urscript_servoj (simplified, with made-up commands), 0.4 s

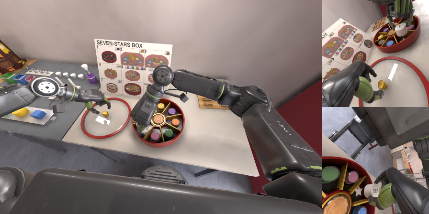R joints 76 9 -78 97 112 -77 -89, 304 112 93, 8 34 -94, -97 23 0, 22, tips 15 21 124, 15 73 125, 6 44 65, -10 42 57, -22 42 52. L joints 81 92 -91 117 106 -49 -33, 376 336 63, 0 -2 -100, -63 77 -1, 26, tips 15 -18 125, 15 -75 126, 6 -43 74, -10 -40 66, -21 -39 59. Torso joints 365. Base. Camera 95 11 505, 60 6 -80, 11 -99 0
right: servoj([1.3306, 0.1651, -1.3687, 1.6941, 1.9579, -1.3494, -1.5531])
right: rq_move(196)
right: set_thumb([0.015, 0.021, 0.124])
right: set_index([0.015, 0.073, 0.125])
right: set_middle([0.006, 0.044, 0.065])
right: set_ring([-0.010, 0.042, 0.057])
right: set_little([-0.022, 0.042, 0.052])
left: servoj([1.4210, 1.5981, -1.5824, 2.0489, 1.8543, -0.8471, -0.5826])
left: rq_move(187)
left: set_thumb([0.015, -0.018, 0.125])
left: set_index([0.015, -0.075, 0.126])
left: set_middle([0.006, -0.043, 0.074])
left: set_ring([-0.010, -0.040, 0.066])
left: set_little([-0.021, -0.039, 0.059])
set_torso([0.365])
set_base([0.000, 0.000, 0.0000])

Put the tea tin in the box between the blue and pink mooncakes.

right: servoj([1.2761, 0.1802, -1.4102, 1.6915, 1.9022, -1.3129, -1.5889])
right: rq_move(236)
right: set_thumb([0.015, 0.029, 0.123])
right: set_index([0.016, 0.066, 0.124])
right: set_middle([0.006, 0.044, 0.064])
right: set_ring([-0.010, 0.043, 0.057])
right: set_little([-0.021, 0.042, 0.052])
left: rq_move(188)
left: set_index([0.015, -0.074, 0.126])
left: set_ring([-0.010, -0.041, 0.065])
left: set_little([-0.021, -0.040, 0.059])
set_base([0.000, 0.000, 0.0002])
